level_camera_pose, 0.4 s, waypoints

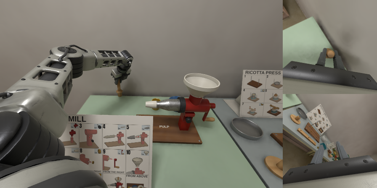R 614 239 -192, 38 4 92, 25 -97 -6, 41. L -154 355 669, -35 87 36, 72 0 70, 22. Base. Head 42 34. Camera 497, 0 56 83, 100 0 0
R654560202538504592525403494041 L462589417465587536572500570022 B500500500 E500500

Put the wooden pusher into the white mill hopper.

L485565404481587546593500538000
